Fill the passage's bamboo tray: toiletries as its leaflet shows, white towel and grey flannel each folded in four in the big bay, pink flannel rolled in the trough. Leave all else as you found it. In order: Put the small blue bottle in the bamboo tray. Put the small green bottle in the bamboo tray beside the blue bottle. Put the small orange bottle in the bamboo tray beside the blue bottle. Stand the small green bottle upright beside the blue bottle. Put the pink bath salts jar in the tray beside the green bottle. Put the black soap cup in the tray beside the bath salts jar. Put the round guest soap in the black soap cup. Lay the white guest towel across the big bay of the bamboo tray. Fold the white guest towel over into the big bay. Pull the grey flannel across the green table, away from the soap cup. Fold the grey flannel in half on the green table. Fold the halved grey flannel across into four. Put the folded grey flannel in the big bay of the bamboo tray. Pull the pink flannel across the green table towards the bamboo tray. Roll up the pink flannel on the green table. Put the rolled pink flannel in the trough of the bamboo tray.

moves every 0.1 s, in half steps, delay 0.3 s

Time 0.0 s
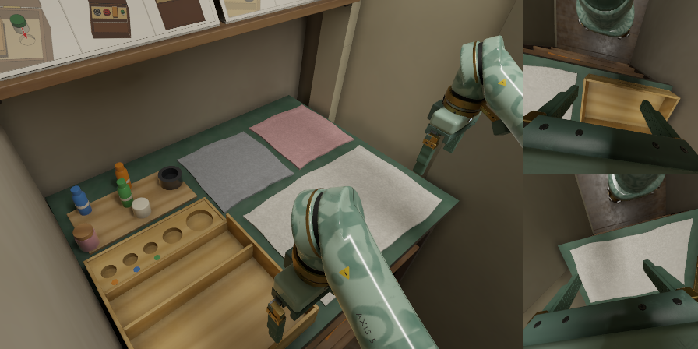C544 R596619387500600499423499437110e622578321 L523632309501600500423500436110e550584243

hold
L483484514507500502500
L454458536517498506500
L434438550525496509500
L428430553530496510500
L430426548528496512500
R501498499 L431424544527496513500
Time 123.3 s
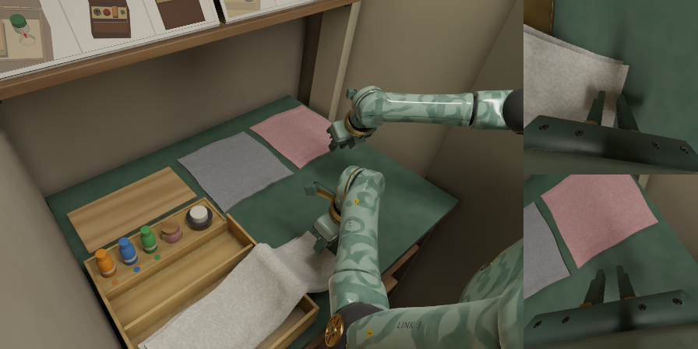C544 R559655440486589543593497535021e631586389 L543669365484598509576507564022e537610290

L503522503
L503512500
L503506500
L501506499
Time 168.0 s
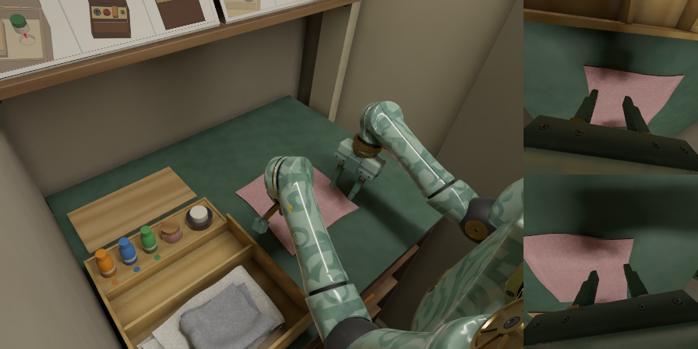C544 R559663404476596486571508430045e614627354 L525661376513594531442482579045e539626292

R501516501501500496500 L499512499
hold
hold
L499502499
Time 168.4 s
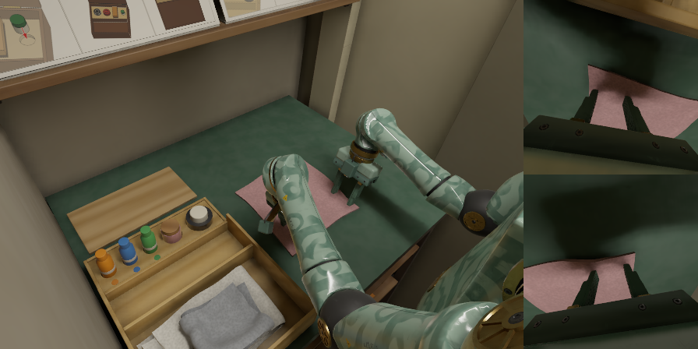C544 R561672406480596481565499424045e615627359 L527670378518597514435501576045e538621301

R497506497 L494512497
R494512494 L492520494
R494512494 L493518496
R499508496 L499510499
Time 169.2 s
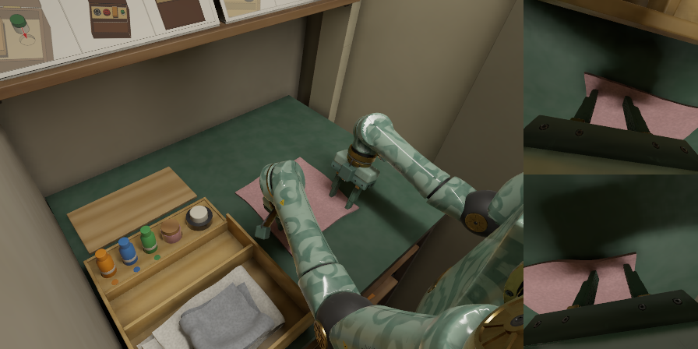C544 R560674405481596482565499424045e616627359 L525674377517597514435500576045e536622300

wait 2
R499504499499500501490 L501504501500500500490
R500506497499500501490 L501506501500500500490
R500506497500500500490 L501506501500500500490
R500506497499500499490
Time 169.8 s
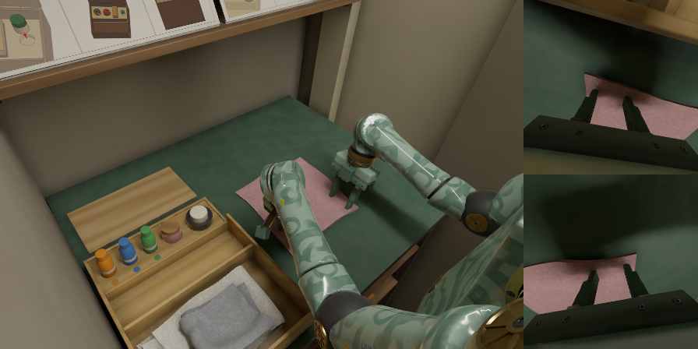C544 R560674405481597483565499424045e616627359 L525674377517598514435500576045e536621300

R500506497499500499490
R500506500499500501490
R500506500499500501490 L500504500500500500490
R500506500500500500492 L501504501500500500490
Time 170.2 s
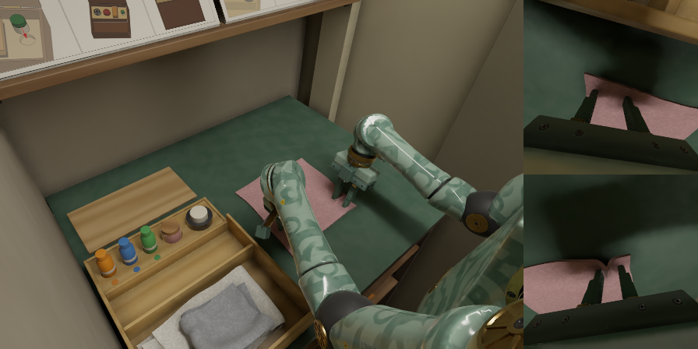C544 R560674405480597483565499424026e616627359 L525674377517598514435501576045e536621300

R500506500499500499491 L501504501500500500490
R501506499499500499495 L500504500501500499490
L500506500501500499492
L500506500500500500492
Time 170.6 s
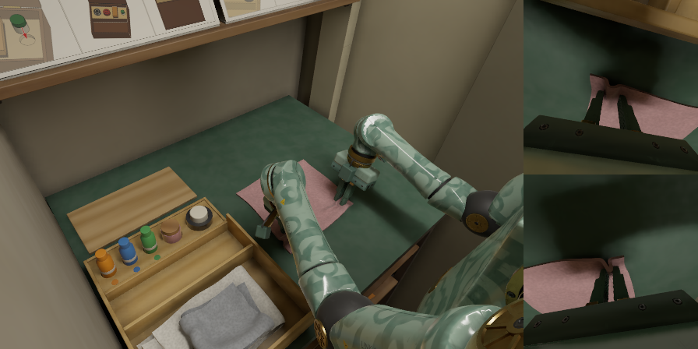C544 R560674405480596483565500424008e616627359 L526674377517598514436501576016e536621300

L500504500500500500495
L500506500500500500495
L501506499
R501500499501500499500 L501500499500500503500
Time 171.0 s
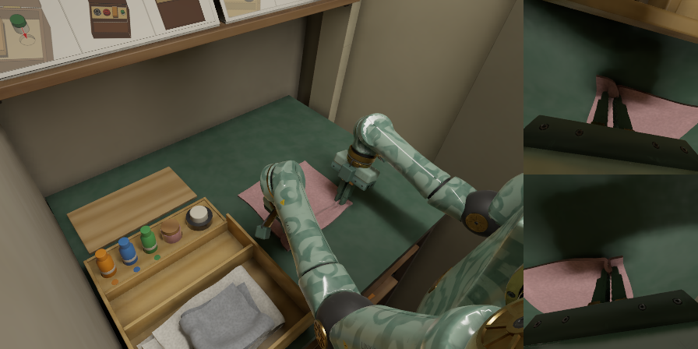C544 R560674405480596482565499424005e616627359 L526674377517597514436500577009e536621300

R504466496507500502500 L503466494508500511500
R507428493514500503500 L506428489519498520500e515524458
R510404490517500503500e491502470 L510404485524498524500e509524452
R510402487518500505500e496502479 L513402485524500524500e511518462
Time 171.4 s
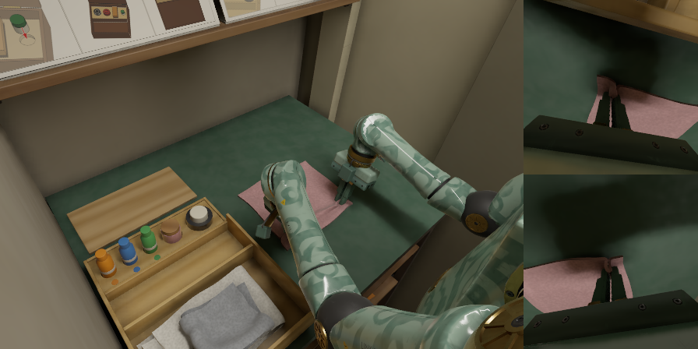C544 R560673405480597483565500424005e616627359 L526673377516598515436499576005e536622300

R513404487522502509500e517508483 L514404486524500524500
R516404485529502513500e526510478 L519404482524500524500
R519406479534502518500e532512472 L522404476525498526500
R519406473536502520500e548514487 L522404474525498526500e507510476
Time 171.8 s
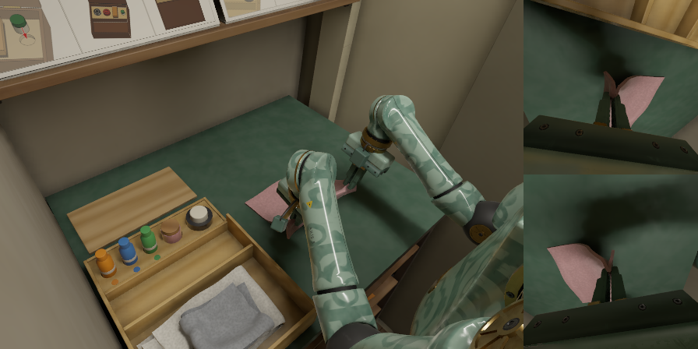C544 R562654403476597496564513424005e615628353 L527654374499595532437475574005e539626291

R519404473536502520500e554512495 L522404474525498526500e503508480
R520412475534500520500e545508495 L522414476524500524500
R516456479511494523500 L517456480518500516500
R512506486488486522500 L512504486514502509500
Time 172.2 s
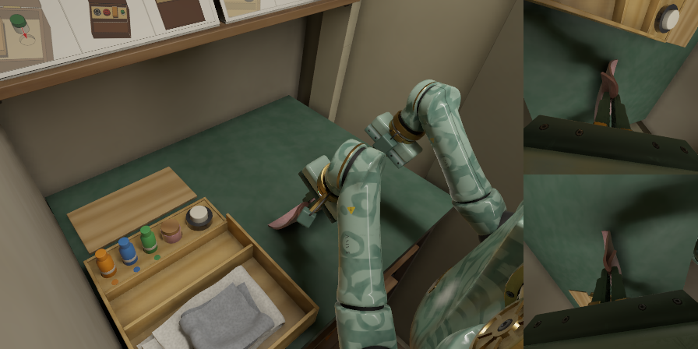C544 R566634399464591521559540430005e623631349 L532634369482586548444451566005e543629286

R499542504479484515500 L497542503506502500500
R486558520479488507500e522500512 L484560518497502494500
R471564533486496497500e494498514 L470566532492500491500
R464564543494502491500e480496522 L463564542489500488500
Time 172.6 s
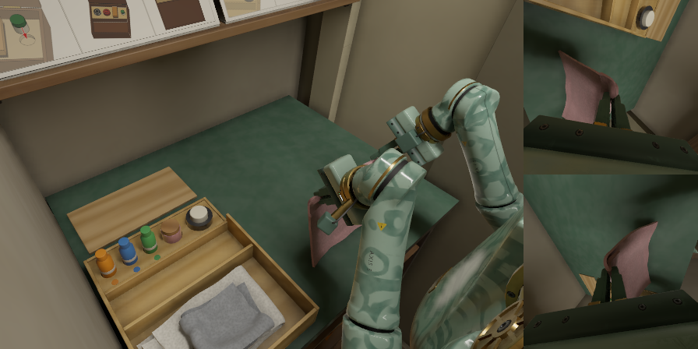C544 R569628395450584521556550434005e633632348 L535628366474577558450438560005e541630280

R461562546499504487500e475494529 L458562546487500487500
R461562549499504487500e474492533 L460562547487500487500
R460560550500504489500e470490538 L457560547486500488500
R458556552502504490500 L455554549487500490500
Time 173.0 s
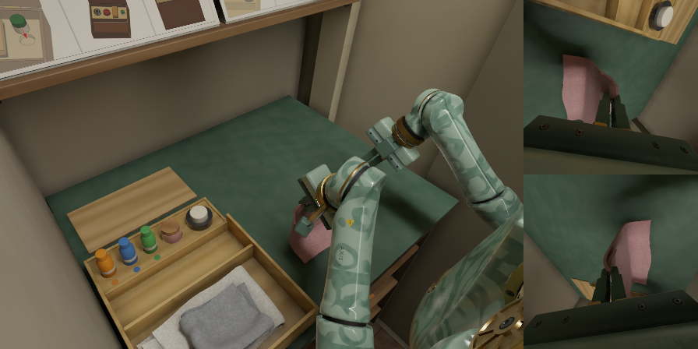C544 R562642402452587512559542431005e634632352 L528642373479583552446446564005e533629280

R457548553502504493500 L455546552492500491500
R457540553503502497500 L455540552493500493500
R457536553504502499500 L455536552494500494500
R455536554504502499500 L455534552496500496500
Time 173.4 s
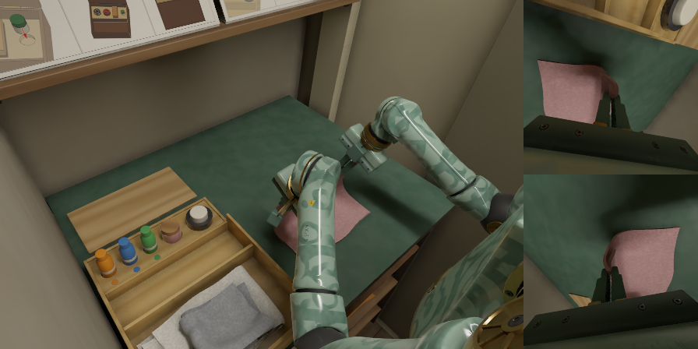C544 R554655413459590512560537429005e628630360 L519655384486589544442456569005e527625289

R457534553504502499500 L457534550496500496500
R465532545506500500500 L463534542
R488526514507500502500 L487526515504500501500
R513518487507500504500 L512518486508500506500
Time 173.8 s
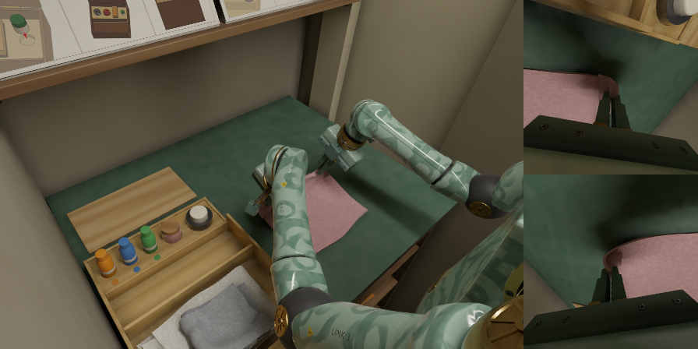C544 R544663424461591514560537429005e621625369 L510663395489591540440462570005e522618299

R526510469508500506500 L526512469510500507500
R527512468507500504500 L529512467508502509500
R526514469507500504500e536520462 L527514468507500507500
R525514474507500504500 L526514472508500506500
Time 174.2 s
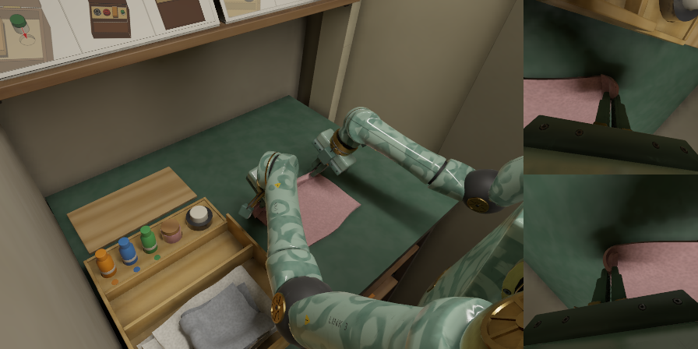C544 R543668426459589518559541431005e621624372 L508668397488589543441458569005e521616302

R516508482 L516508482
hold
hold
hold
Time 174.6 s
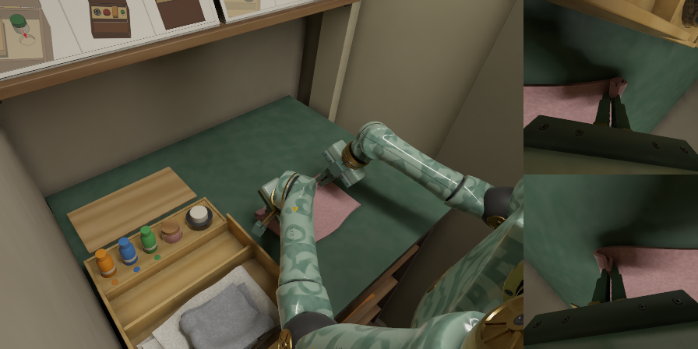C544 R548671420456587522558547433005e629629364 L514671390484586549443451567005e523622292

hold
hold
hold
hold
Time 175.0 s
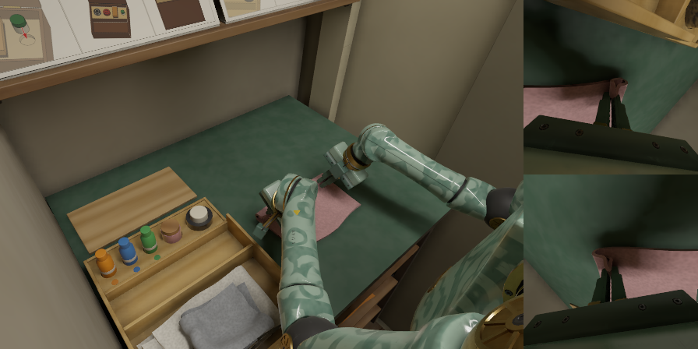C544 R548671419456587522558547433005e630629363 L514671390484586549443451567005e524623291

hold
R501498501 L500498500
Re499510499 Le499508501
R500498500e497520500 L500498500e499520501
R501498499e497530500 Le497530500
Re496534501 Le497536503
Re493538501 Le499540504
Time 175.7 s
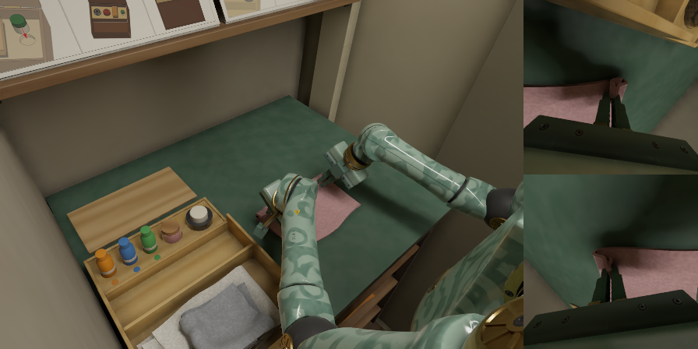C544 R548671420456587522558547433005e630630363 L514671390484586549443451567005e524623291

Re491540503 Le499540504
R500500500e490538504 Le498538507
Re491532503 L500500500e498534507
R500500500e491526503 Le500528506
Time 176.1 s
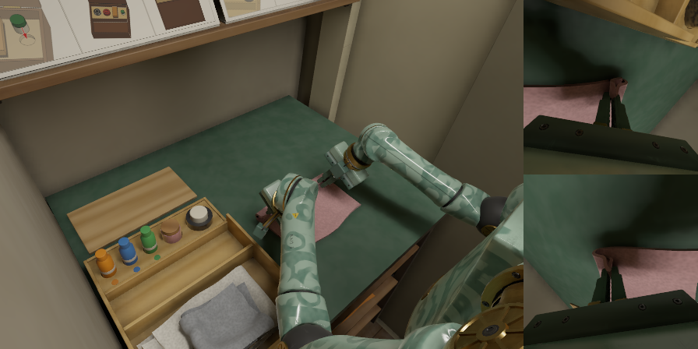C544 R548671419456587522558547433005e629637363 L514671390484586549443451567005e523630291

R500500500e494518503
L500500500
hold
hold
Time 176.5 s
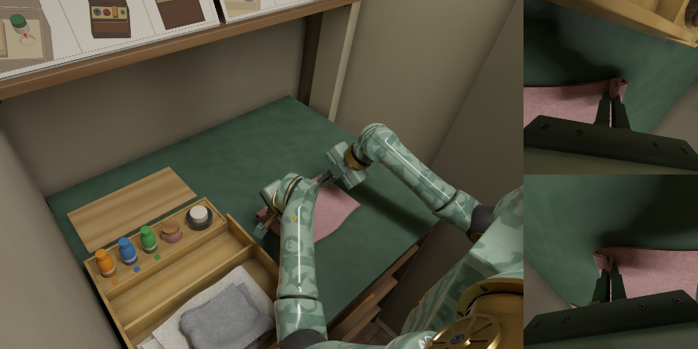C544 R548671419456587522558547433005e627644364 L514671390484586549443451567005e523638293

hold
R500500500500500500531 L500502500499500501531
hold
hold
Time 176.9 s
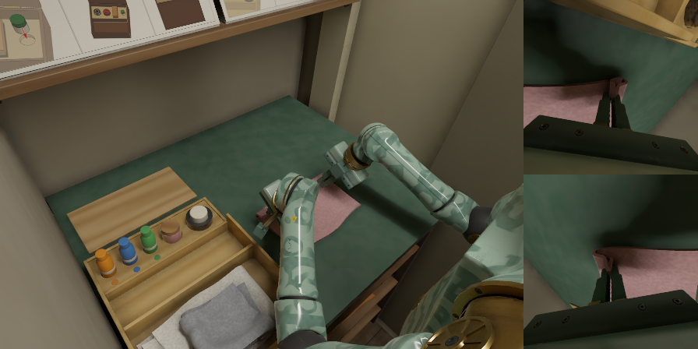C544 R548671419456587522558547433005e627645364 L514671390484586549443451567005e523639293

R501500499
L503498497
R504484493493502493500 L506484492489500491500
R509468489485502484500 L510468487476498481500
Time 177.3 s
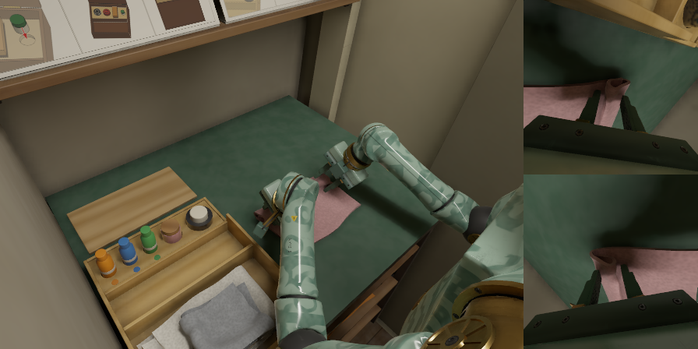C544 R548671420456587522558547433036e627645364 L514671390483586548444451567036e523639293

R506464492476502478500 L506464494468498473500
R500472500471502473500 L499472501464498468500
R490486513464502468500 L490484513464500465500
R480496522461500465500 L481496521467500465500
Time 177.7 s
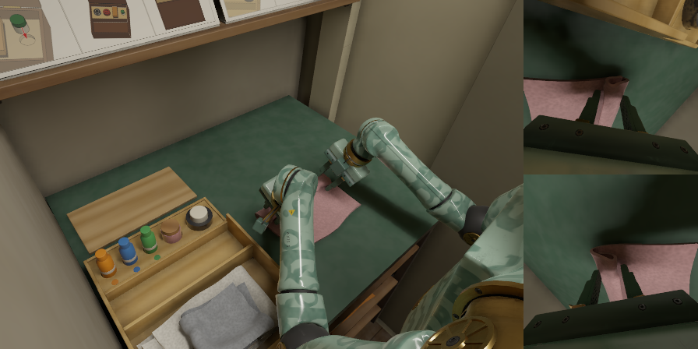C544 R549668418460590518559540430036e623644365 L515668389488590541441460570036e524638297

R477500525461498465500 L480500525471500467500
R478502524464500468500 L480500525474500467500
R486498514475500480500 L487498515481500477500
R494496506489500491500
